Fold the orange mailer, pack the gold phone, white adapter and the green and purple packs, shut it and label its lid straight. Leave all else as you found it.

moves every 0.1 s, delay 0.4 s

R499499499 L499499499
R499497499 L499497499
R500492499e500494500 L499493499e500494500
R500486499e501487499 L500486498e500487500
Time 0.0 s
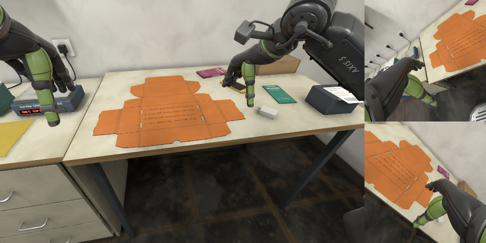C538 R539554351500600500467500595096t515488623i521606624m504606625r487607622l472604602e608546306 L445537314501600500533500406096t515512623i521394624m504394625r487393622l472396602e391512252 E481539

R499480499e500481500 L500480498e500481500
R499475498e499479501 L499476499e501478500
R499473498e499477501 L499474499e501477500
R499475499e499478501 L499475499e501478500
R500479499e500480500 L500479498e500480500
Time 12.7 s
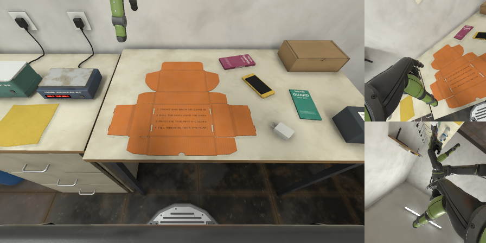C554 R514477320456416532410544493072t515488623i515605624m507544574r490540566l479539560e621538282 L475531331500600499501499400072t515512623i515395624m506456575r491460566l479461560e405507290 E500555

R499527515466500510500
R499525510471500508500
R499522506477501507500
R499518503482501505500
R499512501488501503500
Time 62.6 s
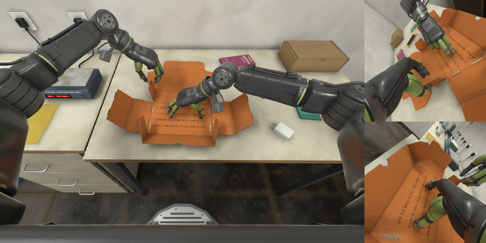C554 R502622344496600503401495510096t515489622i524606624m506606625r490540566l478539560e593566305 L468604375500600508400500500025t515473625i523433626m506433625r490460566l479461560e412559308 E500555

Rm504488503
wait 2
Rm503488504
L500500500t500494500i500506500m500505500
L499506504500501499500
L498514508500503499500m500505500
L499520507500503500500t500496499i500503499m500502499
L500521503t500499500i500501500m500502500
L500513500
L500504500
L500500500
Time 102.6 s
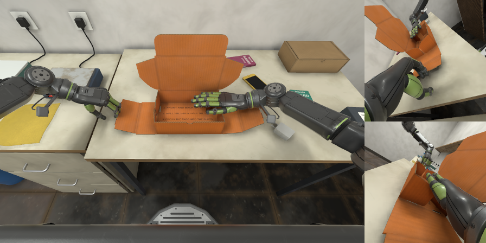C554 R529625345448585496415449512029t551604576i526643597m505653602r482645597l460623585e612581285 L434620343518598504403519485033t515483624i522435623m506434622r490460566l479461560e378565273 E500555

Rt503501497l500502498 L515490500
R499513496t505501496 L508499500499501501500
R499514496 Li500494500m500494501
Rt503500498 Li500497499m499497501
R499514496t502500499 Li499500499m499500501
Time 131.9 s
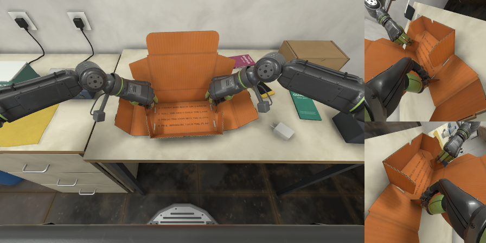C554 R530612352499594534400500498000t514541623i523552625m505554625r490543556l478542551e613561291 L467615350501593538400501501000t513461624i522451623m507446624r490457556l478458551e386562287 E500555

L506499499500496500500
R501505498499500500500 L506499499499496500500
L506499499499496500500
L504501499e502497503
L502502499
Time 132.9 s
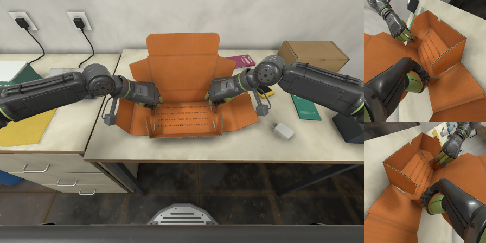C554 R530613351499594535400499500000t514541623i523552625m505554625r490543556l478542551e613562290 L471616350497593538401501490000t514461624i521450624m506448623r490457556l478458551e388561289 E500555

R501502498t506530484i497487494m500484490
R500500498t504524489i498490496m500487493
R500500499t501508497i499497499m500495498 L499504499
Rt500499500i499501500m500501500
Rt500497500i500503500m499503500
Rt500495500i500505500m500505500
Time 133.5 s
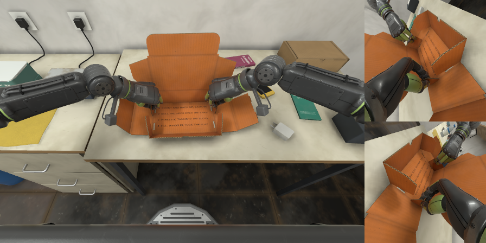C554 R530613351499594534400499500000t514541623i524552625m505554624r490543556l478542551e613561291 L471616350497593538401501490000t514461624i521450624m506448623r490457556l478458551e388561289 E500555

Rt501488500i501514500m500512500r500498503l501498503
Ri500512500m501511500r500499503l500499503
Rt501493501m501506501r500498507l501498506
Rr500499504l500499503
Ri500500501l501498503
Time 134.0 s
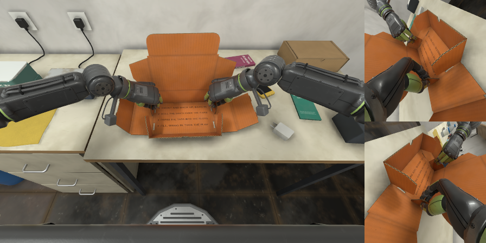C554 R530613351500594534400500500006t514536623i524556625m505558625r490543556l478542551e613562291 L471616350497593538401501490000t514461624i521450624m506448623r490457556l478458551e388561289 E500555

R500495499t500494500i500505501m500505500r500500502l501499503
R500479500t500490500i500509500m500510500
R500462500r500500502e503481501
R500458497500500502500r500500502l500500501
R501465494500499505500i500502500 L499504499
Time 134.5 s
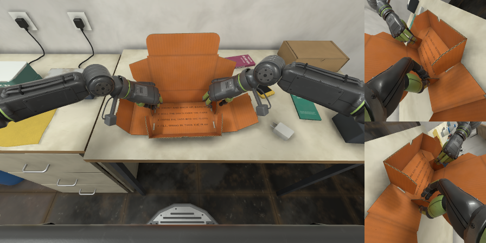C554 R530613351500594534400500500024t515527624i524567625m506566626r490541562l478539557e613562291 L471616350497593538401501490000t514461624i521450624m506448623r490457556l478458551e388561289 E500555

R502475491500498508500
R504484488500498511500r500499501
R505494485499497514500
R505500483500496516500
R505502482500496517500
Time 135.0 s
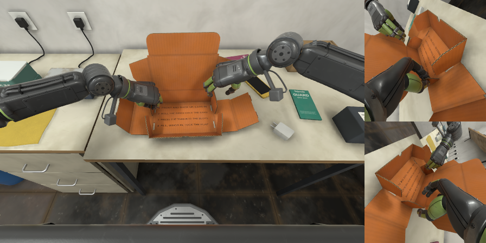C554 R531594349493594534400493498043t515517624i524576625m506576626r490541565l479539559e616555288 L471615350497593538401501490000t514461624i521450624m506448623r490457556l478458551e388561289 E500555

R505502481500496517500
R505503482500496516500
R505503483500497515500
R503501489500498510500
hold
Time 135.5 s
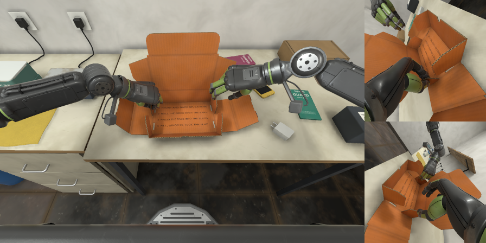C554 R532593341468589533405468493044t515517624i524576625m506576626r490540566l479539559e623560278 L471615350497593538401501490000t514461624i521450624m506448623r490457556l478458551e388561289 E500555

hold
hold
hold
hold
R499499499
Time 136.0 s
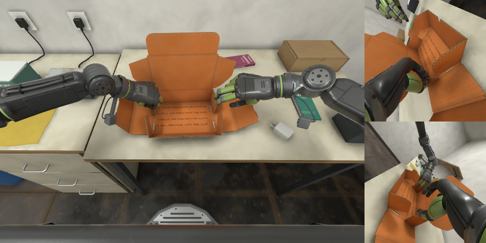C554 R534594336451582531413452489044t515517624i524576625m506576626r490540566l479539559e626565269 L471615350497593538401501490000t514461624i521450624m506448623r490457556l478458551e388561290 E500555

R498499499
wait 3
Rt505502500i500504500m500501500 Li498516492
Rt529517498i501520499m500512502r500500505l500500502
Rt549539486i502542491m500534501r498510535l500500514
Rt548558469i502555478m499557491r494552554l493522540
Rt521566456i502546474m498556482r493595531l481564537
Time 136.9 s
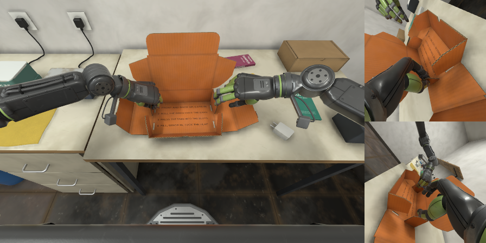C554 R533594336451582531413452489044t515517624i524576625m506576626r490540566l479539559e626565270 L471615350497593538401501490000t514461624i521450624m506448623r490457556l478458551e388561290 E500555

Rt493553461i501522485m498543475r495589502l479577514
Rt485530478i500509492r498552482l484562488
Rt489511493i500504495m500508492r500516488l497525486 Lt510467483i498517491
Rt494504499m500503497r499508492l502509492
R499512499t496502500l502504495
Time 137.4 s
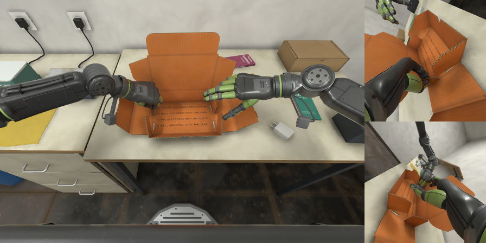C554 R533594336451582531413452489039t573583588i526637603m505639616r484608620l467577605e626565270 L471615350497593538401501490000t514460624i521449624m506448623r490457556l478458551e388561290 E500555

R500533499
R500543499t498501500r500502498l500502498e496514500
R500538500501500500500t499501499
R499530501
R499525501r500501499
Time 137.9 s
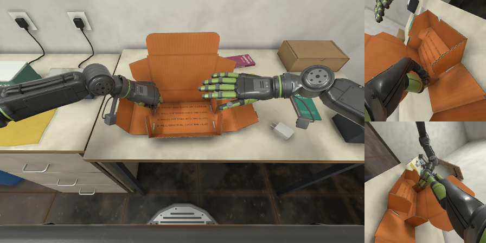C554 R533598336451582531413452489030t556603575i527643597m504654602r482642599l460622586e626568269 L471615350497593538401501490000t514460624i521449624m506448623r490457556l478458551e388561290 E500555

R499520505497500500500t499500500
R498514510492500500500
R497511515487499500500t501499500
R497511516484499500500t502499501
R497512515482500500500t501499502
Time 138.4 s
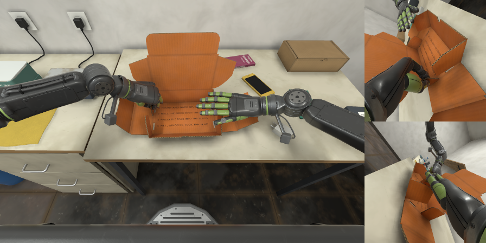C554 R533615337451581532413452489029t555604574i527643597m504654602r482644598l460623585e624573270 L471615350497593538401501490000t514460624i521449624m506448623r490457556l478458551e388561290 E500555

R497513512482500500500t501499502e482503523
R497511508486500500500t502498502
Rt501498502
R500502500t501498502
Rt502498502
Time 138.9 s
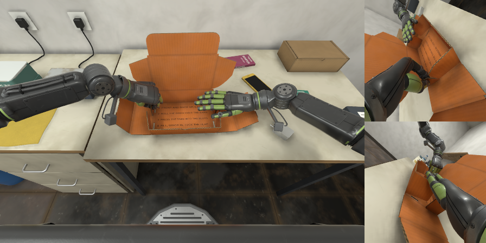C554 R532621343450586511414449500028t555605573i527643597m504654602r482644597l460623585e616578280 L471616350497593538401501490000t514460624i521449624m506448623r490457556l478458551e388561290 E500555

Rt502498502
hold
R500503498t502499501
R500506498t501499501
R500509498t502499501
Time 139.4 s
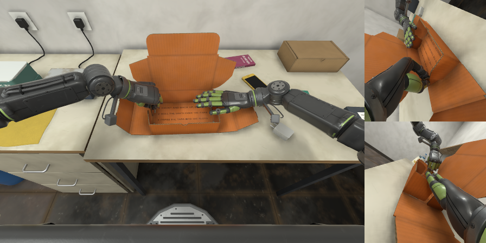C554 R531624345449586499414449506029t555604574i527643597m504654602r482644597l460623585e613578284 L471616350497593538401501490000t514460624i521449624m506448623r490457556l478458551e388561290 E500555

R500510498
R499510497
R499510497501499499500t504497503
R500510497
hold
hold
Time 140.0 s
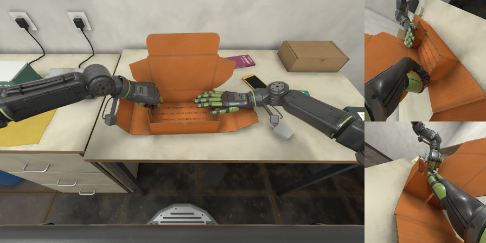C554 R531625346449586499414449507027t553606573i527643597m504654602r482644597l460623585e612579284 L471616350497593538401501490000t514460624i521449624m506448623r490457556l478458551e388562290 E500555

R500511496
R500511496500500499500t504495505
R501510494497500499500t505495505
R501509493495500499500t507494506
R501508493494499499500t507494506
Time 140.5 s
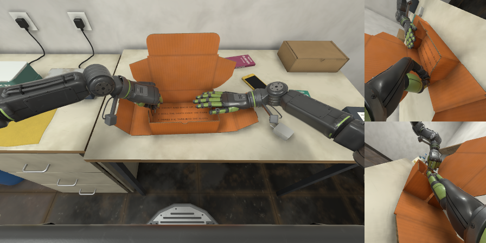C554 R531625346449586498414449507027t553607572i527643597m504654602r482644597l460623585e611580285 L471616350497593538401501490000t514460624i521450624m506448623r490457556l478458551e388562290 E500555

R501507492494499499500t507494506
R501507492494500499500t506494505
R501508493494500499500l500498503
Rt505496503l500497503
Rt504497501l500496505
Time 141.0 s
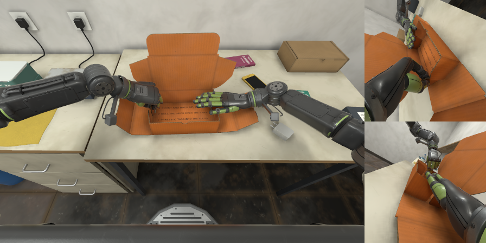C554 R531625344448585490415449512030t556603576i527643597m504654602r482644597l460624583e611579286 L471616350497593538401501490000t514460624i521450624m506448623r490457556l478458551e388562290 E500555

Rt502498501
Rl499497504
Rt501499500l499496505
R501512495t501499501
R501513495t501500500l500495505
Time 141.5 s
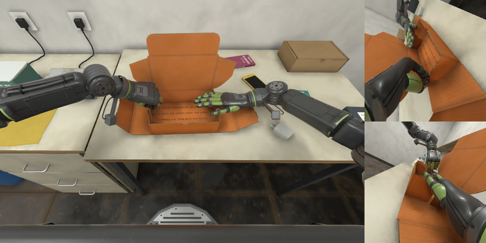C554 R531624343448584487415449514033t560600577i527643597m504654602r482644597l460625583e611579286 L471616350497592538401501490000t514460624i521450624m506448623r490457556l478458551e388562290 E500555

R501513495t499500501 Lt509467483
R501514495t499500499l500495505
Rt498500500
Rl499497504
Rt499499501
hold
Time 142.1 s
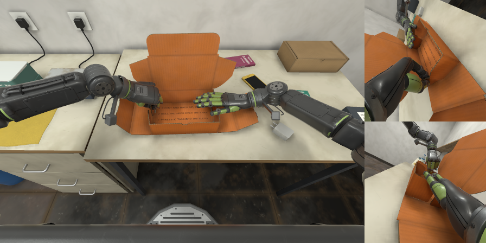C554 R531625343447584488415449513031t559602575i527643597m504654602r482644597l460623585e611580286 L471616351497592538401501490000t514460624i521450624m506448623r490457556l478458551e388562290 E500555

Rt501499502l500495506
hold
Rt501499502l500494507 L500500500500500500500
hold
Rt500499502
R501514494t501499502 L500500500
hold
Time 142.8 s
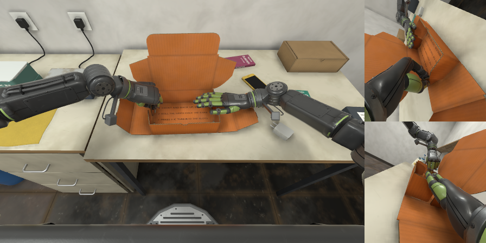C554 R531625343447584488415449513029t555604574i527643597m504654602r482644597l460624584e611580286 L471616351497592538401501490000t513460624i521450624m506448623r490457556l478458551e388562290 E500555

hold
Rt502498502
hold
Lt507476490i499512494m499512493
Rl501494506 Lt502493498i500504499m500504498
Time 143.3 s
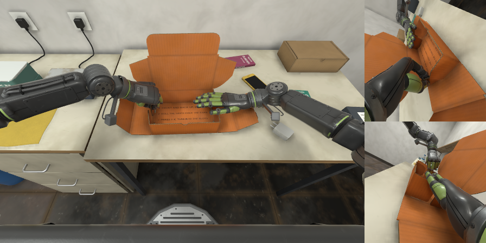C554 R531625343447584489415449513029t555604574i527643597m504654602r482644597l460623585e611580285 L471616350497592538401501490000t513460624i521449624m506448623r490457556l478458551e388562290 E500555

Lt500501500i500499500m500499500
Rt501499501 L501500499t500503500i499496500m498497500
Rl500496505 Lt500505500i499494500m500495500
Lt501511500i500486501m499487501r500502504l500500503
Lt501510500i501488501r500501504l500501504
Lt501506500i502492501m499492501r500502507l501503504
Ll501502504
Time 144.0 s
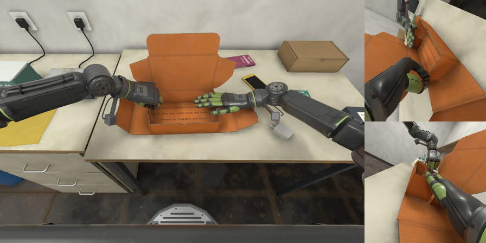C554 R531625343447584488415449513029t556604574i527643597m504654602r482644597l461621586e611580285 L471616350497592538401501490001t513463624i522448624m507446624r490457556l478458551e388562290 E500555

Rl499495506 Li501499500r500501505l500500503
Rt500499502 L500495500t501506500i501493500m500494500r500500502l500500503
L499478499t500510500i500489500m500490500r500500502
Rl500493508 L498463499499500500500t500509500i500491500
Rl500492509 L492459498498500499500l500500501
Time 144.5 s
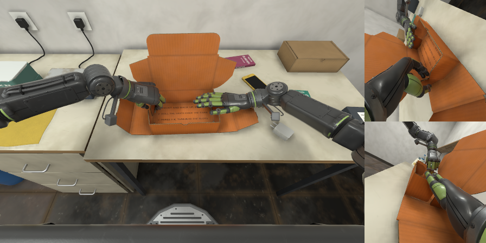C554 R531625343447584489415448513029t556604574i527643597m504654602r482644597l461623585e611580285 L471616350497593538401501490024t514473624i523434625m506434625r491460563l479461556e388562290 E500555

Rt499500501 L484465497496500498500
L473476494494499497500
Rl501492508 L464487493492499495500
L455497492490499494500
Rt499500500 L450502492488499493500
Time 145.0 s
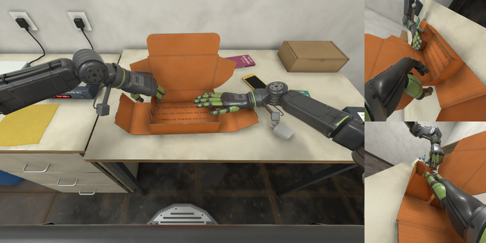C554 R531624343447584489415448512030t556603575i527643597m504654602r482644597l460624584e611580285 L468602350498593536401502490044t515482624i523424625m507424625r491460566l478461559e385556287 E500555

Rt501499500l500496504 L449503491488498493500e485500473
Rt500500501 L450503491488498493500e488497477
Rt501499501 L450503491488499493500
Rt500500501l500496504 L455504492489499494500
Rt501499501 L473502495
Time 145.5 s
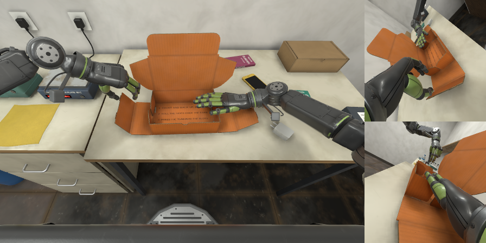C554 R531625343447584489415449512029t555604574i527643597m504654602r482644597l460621587e611580285 L447598345508598520401511487044t515483624i523424625m507424625r491460566l478461560e376555273 E500555

Rt501499502 L492500498498500499500
hold
R502514494
Rt502498501
Rt501499502
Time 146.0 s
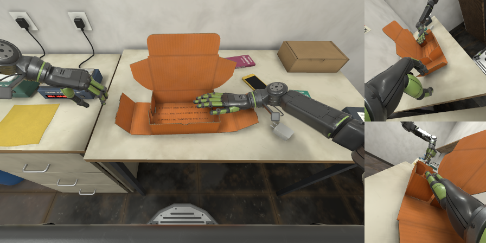C554 R531625343447584489415449513029t555604574i527643597m504654602r482644597l460621586e612580285 L426599340518598505403519482044t515483624i523424625m507424625r491460566l478461560e373555267 E500555

L502500500
L503500501
hold
hold
Rt501498502
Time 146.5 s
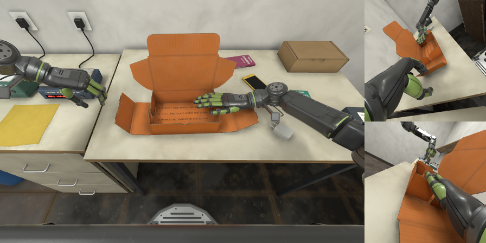C554 R531625343447584489415449513029t555604574i527643597m504654602r482644597l460622586e611580285 L426599340518598505403519482044t515483624i523424625m507424625r491460566l478461560e373555267 E500555

hold
Rl500496505 L502508500
Rt500499503 L502525500499500501500
Rt501499502l500496505 L503538500
Rl500497504 L504541500499500501500
Rt502498502 L506536500
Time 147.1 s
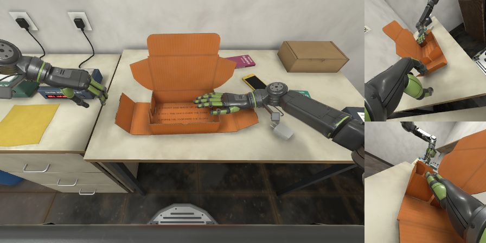C554 R531625343447584488415449513029t555604574i527643597m504654602r482644597l460622586e611580285 L427601340518598505403519482044t515483624i523424625m507424625r491460566l478461560e373556267 E500555

Rt502498501 L510527501e504507507
Rl500494507 L511517500
hold
Rt501499502l500494508
Rt502499502 L501499500
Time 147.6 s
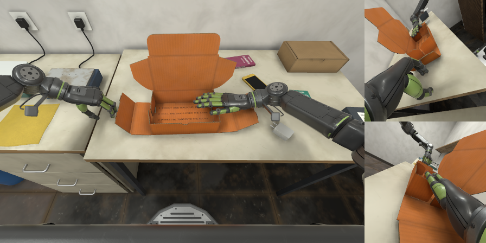C554 R531625343447584489415449513029t555604575i527643597m504654602r482644597l460625583e612580285 L428619340517599503403517482044t515483624i523424625m507424625r491460566l478461560e375561269 E500555

Rl500495506
Rl500493508
hold
R503515494 L502498500
L504498500
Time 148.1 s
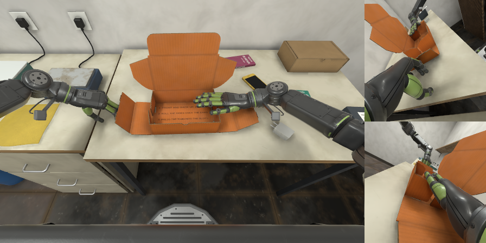C554 R531624343447584489415448512030t556603575i527643597m504654602r482644597l460625583e612580285 L430622341517599503403517482044t515483624i523424625m507424625r491460566l478461560e376562271 E500555

Rt499500500 L506497500
Rl500494507 L507497500
Rl500495506 L507497501
Rt499500500l501494506 L507498501
Rl500495505 L507498500
Rt501500500l500496504 L507499500m500500501
